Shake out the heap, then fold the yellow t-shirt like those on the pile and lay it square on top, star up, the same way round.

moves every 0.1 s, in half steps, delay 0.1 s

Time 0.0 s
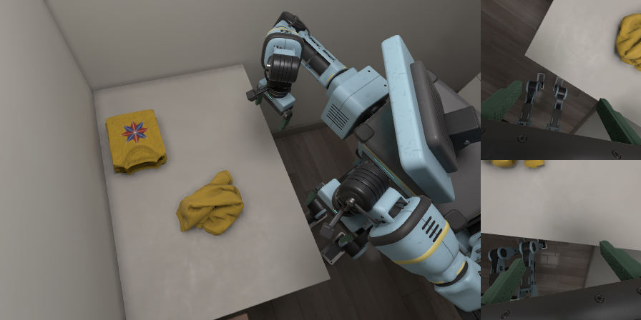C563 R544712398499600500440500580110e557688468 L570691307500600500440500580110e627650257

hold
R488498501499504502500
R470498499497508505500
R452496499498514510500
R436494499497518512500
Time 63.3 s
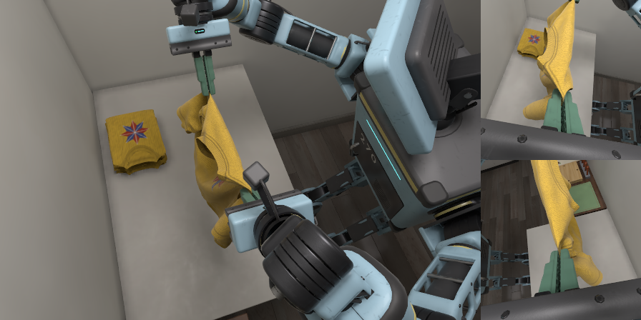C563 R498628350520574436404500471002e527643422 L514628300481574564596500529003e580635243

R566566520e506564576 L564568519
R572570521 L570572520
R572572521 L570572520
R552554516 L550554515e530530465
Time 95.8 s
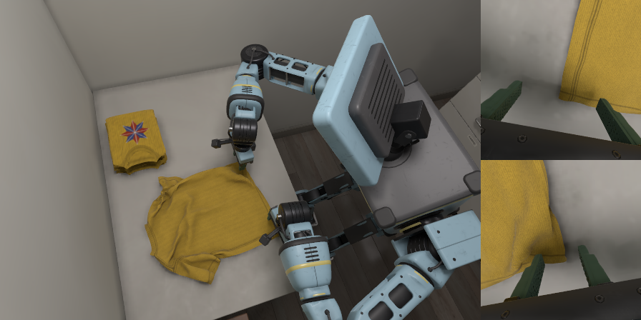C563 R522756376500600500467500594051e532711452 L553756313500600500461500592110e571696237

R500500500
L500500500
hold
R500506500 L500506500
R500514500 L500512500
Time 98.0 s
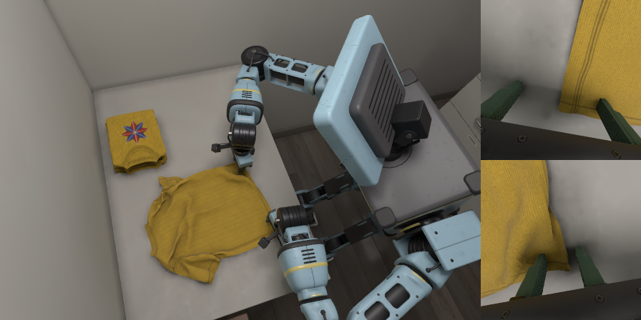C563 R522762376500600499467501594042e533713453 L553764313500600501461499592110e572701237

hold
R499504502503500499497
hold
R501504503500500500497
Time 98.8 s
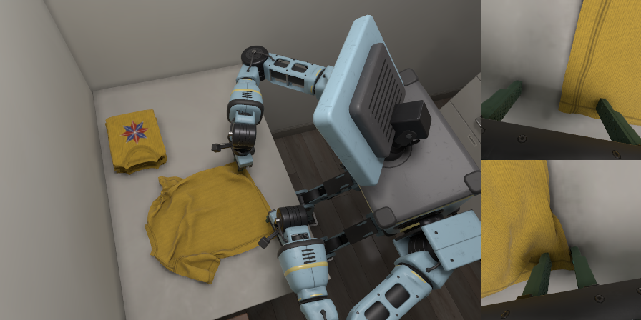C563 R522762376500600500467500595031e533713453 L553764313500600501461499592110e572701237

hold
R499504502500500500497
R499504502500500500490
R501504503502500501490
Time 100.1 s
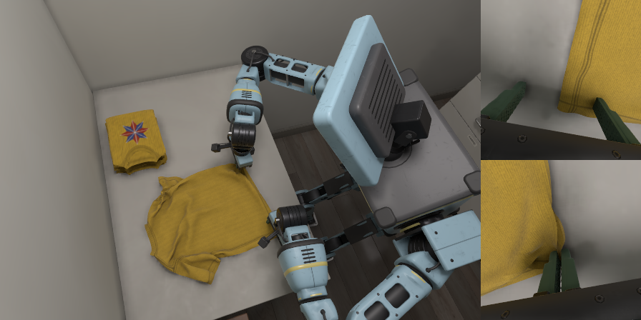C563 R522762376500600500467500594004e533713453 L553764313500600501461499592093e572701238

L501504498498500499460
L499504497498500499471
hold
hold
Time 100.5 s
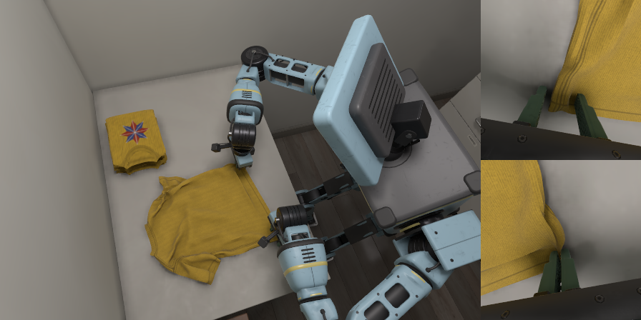C563 R522762376500600500468500595004e533713453 L553764313500600501461499592036e572701238

hold
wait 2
L495502511498500499464
L491502524
L493504519
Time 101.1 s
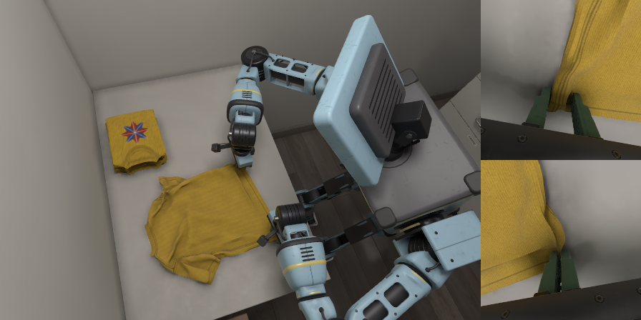C563 R522762376500600500468500595004e533713453 L552764315500600501461499592023e571701239

hold
hold
hold
hold
R502494501 L499494497
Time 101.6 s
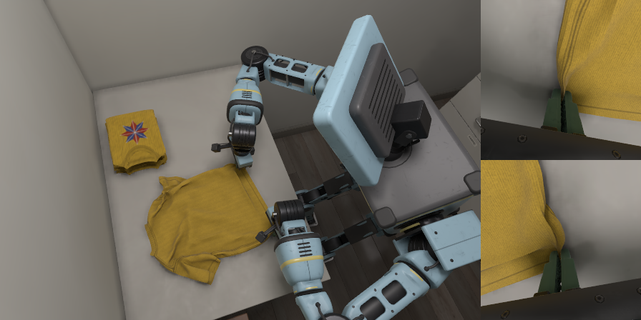C563 R522762376500600500468500595004e533713453 L552764317500600500461500592003e569702241

R505482498 L500482496
R506470496 L501472494
R509462495 L502466492500502500500
R513460495 L503462493e503472493
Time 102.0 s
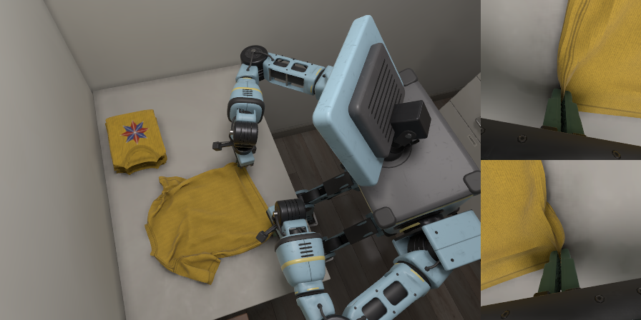C563 R523758375500600500468500595004e532712452 L552760316500600500461500592003e569700241

R516460494501500498500 L505460494501502498500
R518458495500500496500 L508456493502502496500
R524456496501500494500 L511454492501504494500
R529456496503502495500 L512456493502504492500
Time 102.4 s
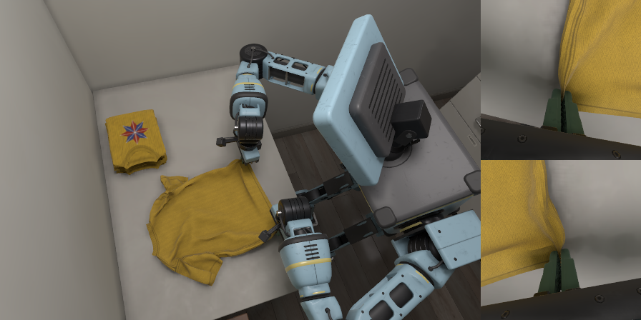C563 R527748374502600500468500595004e531709451 L553750314501600501463499593003e571694238

R528462498503502493500e488470492 L515462492502504492500
R529476499502502492500e493466501 L517478493503504495500
R531492499502502492500e496480498 L519492493503504495500
R535510501502502490500 L524512496502504492500
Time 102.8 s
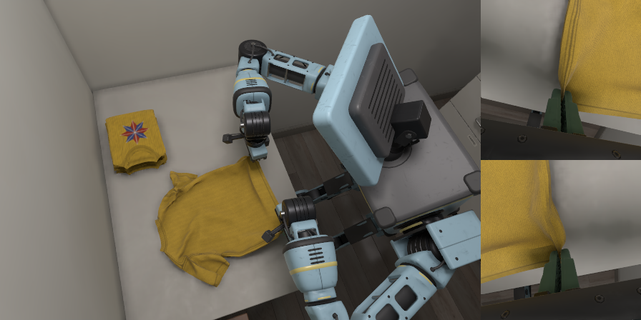C563 R534742374507600502469500595004e529703449 L556744312506600503466499594003e572691236

R537524502503502488500 L529528499502506492500
R535534501502502490500 L527538499502506492500
R532540502504502491500 L524540500502504492500
R524540505 L517540501
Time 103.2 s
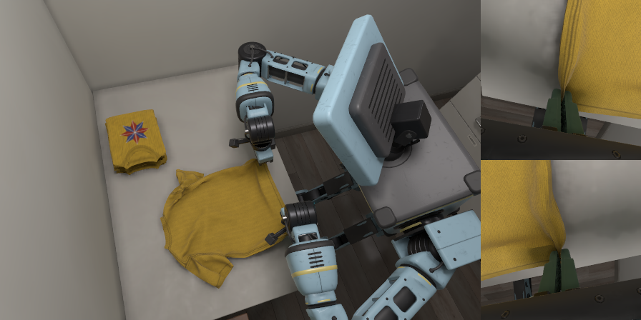C563 R541747375514599504471500596004e529705449 L562750312513599504470500595003e574695235

R518538504502500496500 L513538502e502518501
R514536504 L508534502e501510498
R510534502 L504530500e502516501
R505528503 L503524499e503516499
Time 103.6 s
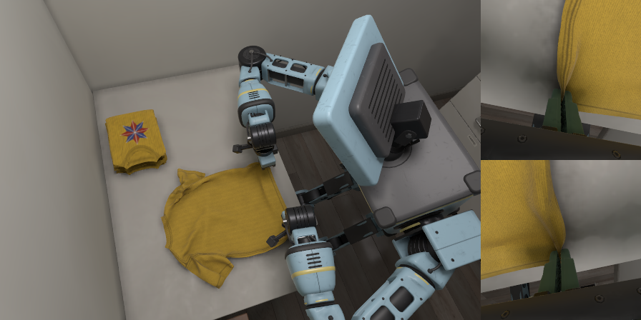C563 R545756375517598506471500596004e530710449 L565758312514599504470500595003e574699234

R502520501 L503518499
R502512501 L502512501
hold
hold
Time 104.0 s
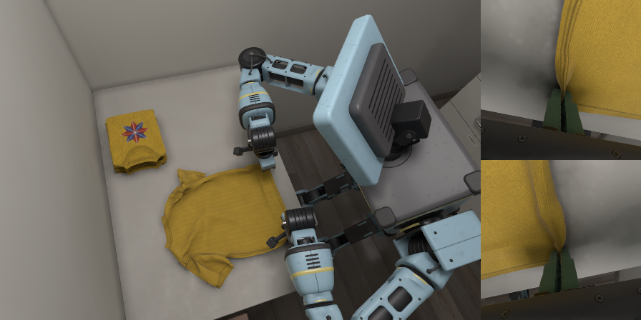C563 R546760375517598505471500596004e531712450 L565761312514599504470500595003e574702235

hold
hold
R500500500500500500536
L498500499500502500500
hold
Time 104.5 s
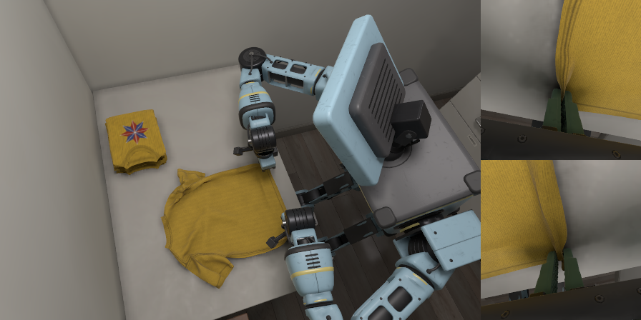C563 R546760375517598505471500596018e531712450 L565761312514599504470500595003e574702235

L500500500
hold
hold
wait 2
R497492501
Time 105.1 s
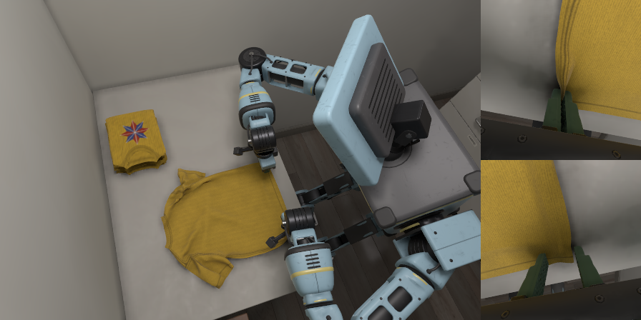C563 R546760375517598505471500596040e531712450 L565761312514599504471500596003e574702235

R493470501498500504500
R487452498497498507500
R482448491496494509500
R470450479496492514500
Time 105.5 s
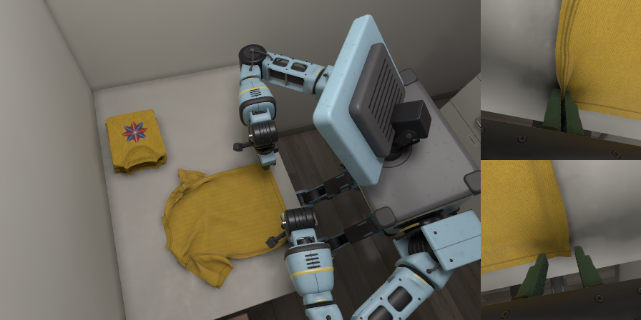C563 R544752375513599504470500595040e530709450 L565761312514599504471500596003e574702235

R451456459494488517500
R435464440492484521500e472480456
R423472428490482522500e473480445
R422480423491482520500e475486441
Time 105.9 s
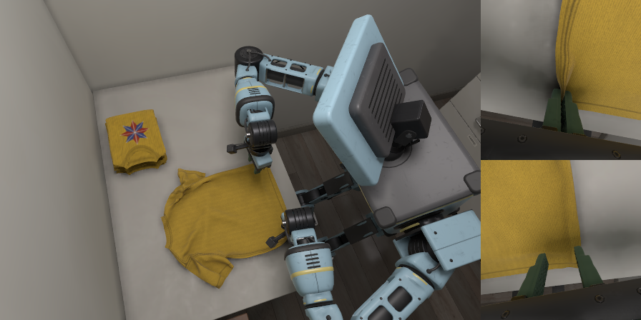C563 R532743365499600499460501592040e526704443 L565761312514599504471500596003e574702235

R428488424491484520500
R439496424491484518500
R448500422493484514500
R457504418492484512500
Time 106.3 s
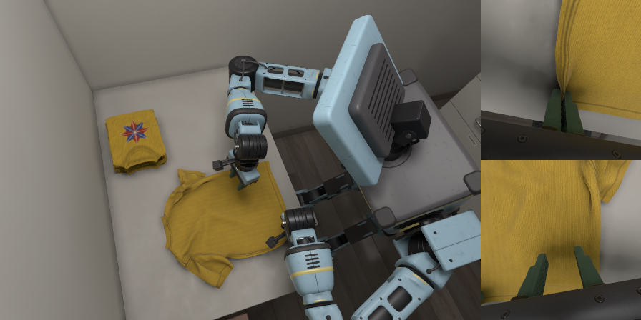C563 R517741348487599492449500586040e521702430 L565761312514599504471500596003e574702235

R462506411492486512500
R467508407493486510500
R473508403493484510500e495496427
R477508403492484512500
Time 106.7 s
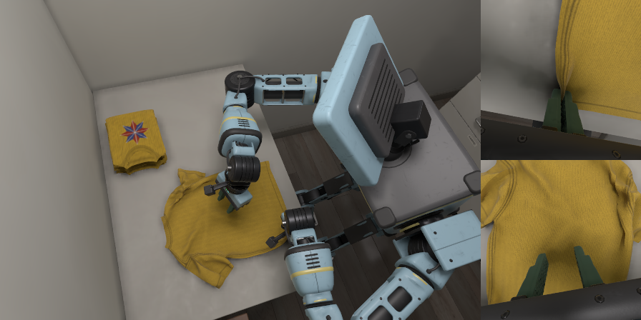C563 R510742328481597485439501580040e518703415 L565761312514599504471500596003e574702235

R481508405492486512500
R485512406491486509500
R488514408492488507500
R491520412492490507500
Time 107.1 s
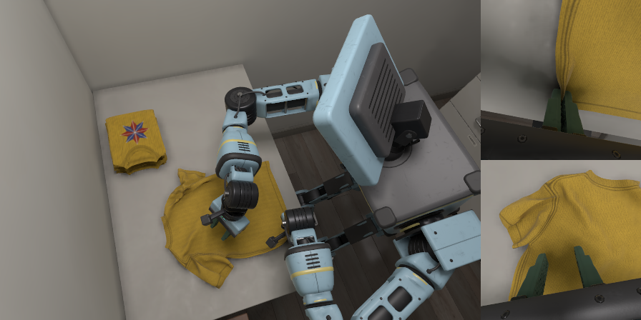C563 R506743307476594477431500572040e519703398 L565761312514599504471500596003e574702235

R497528412492490507500e517508433
R500534416495490506500e520508434
R503534424495492506500
R507532435494492504500
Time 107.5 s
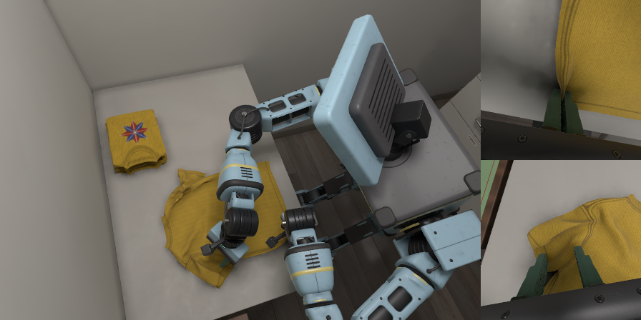C563 R505749288474592472426500567040e522705383 L565761312514599504471500596003e574702235

R504526449494494504500
R504520464496496503500
R503510484
R502504496
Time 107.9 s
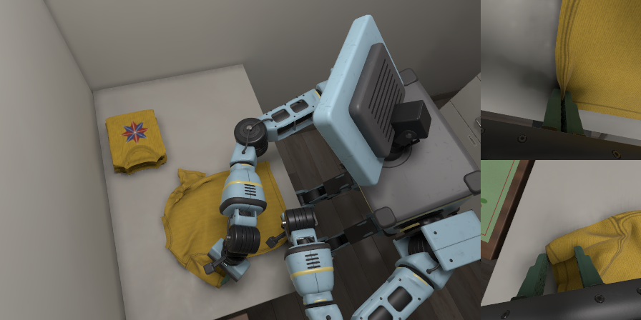C563 R506754278473591468423500564040e527708373 L565761312514599504471500596003e574702235

hold
hold
hold
R506508496
R511518492
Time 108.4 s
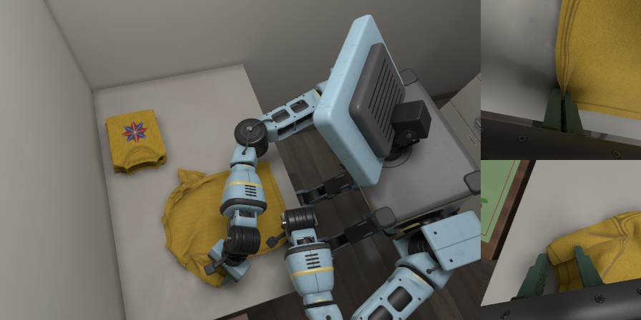C563 R506754278473591468423500564040e527708373 L565761312514599504471500596003e574702235

R511528492
R507532494
R504528497
R500520500
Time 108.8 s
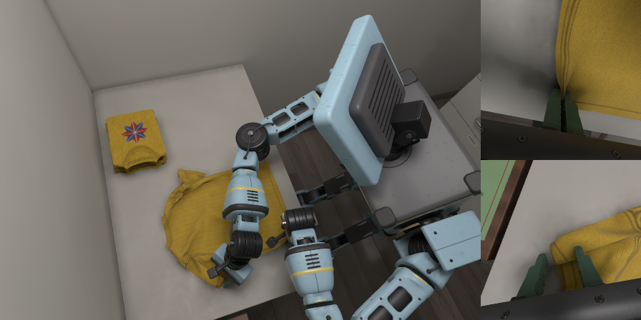C563 R508760276473591468423500564040e528711372 L565761312514599504471500596003e574702235

R500510500
hold
hold
hold
R489508510501500498460
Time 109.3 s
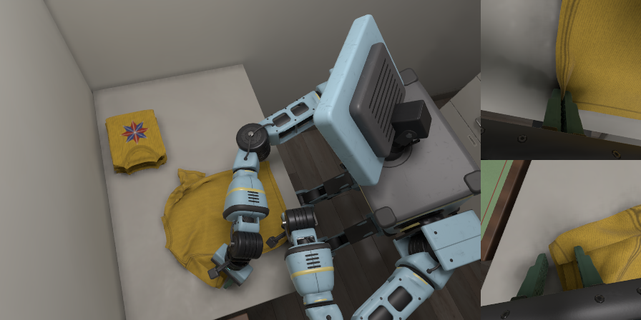C563 R508761276473591468423500564040e529712371 L565761312514599504471500596003e574702235

R481506517
R485506513
hold
hold
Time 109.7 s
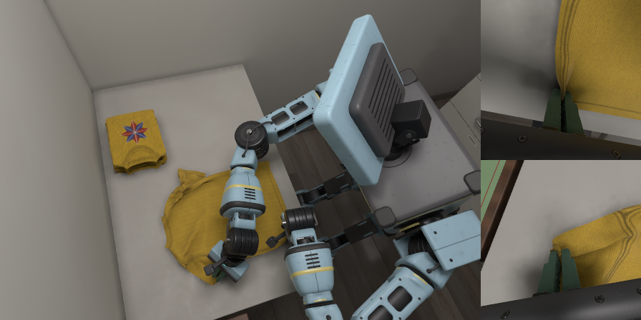C563 R506761278473591468423500564003e528712373 L565761313514599504471500596003e574702235

hold
hold
R499496502499502497500e496490503 L500494500
R497482505497504496500 L499488502498500499500
R495466511495508496500 L498482504495500497500
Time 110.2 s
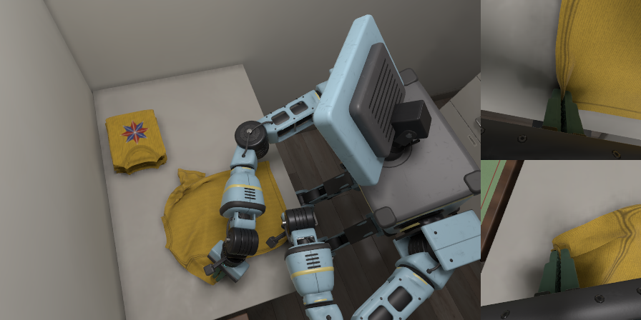C563 R506760278473591468424501565003e528711374 L565761312514599504471500596003e574702235

R494456517494510493500 L498480508494500499500
R491454524494512493500 L497480512494502499500
R489458532493514492500 L496480514493502497500
R486462540491514491500 L495482515491502496500
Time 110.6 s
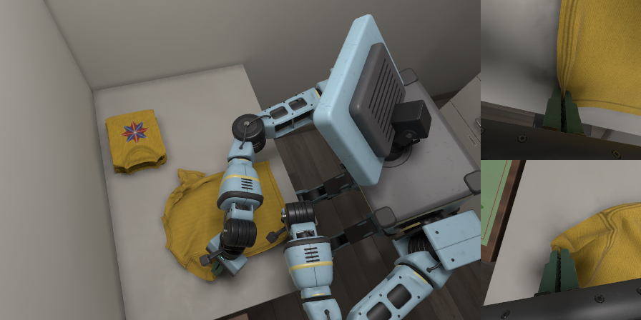C563 R504752282475591466429506570003e525708378 L565757314514599500471504596003e571699238

R485468546491516491500 L495486520490502498500
R485474550492518489500 L494488522490500498500
R483478554490518489500e485498559 L494490522490500498500
R480484557490518489500 L493492523490502498500
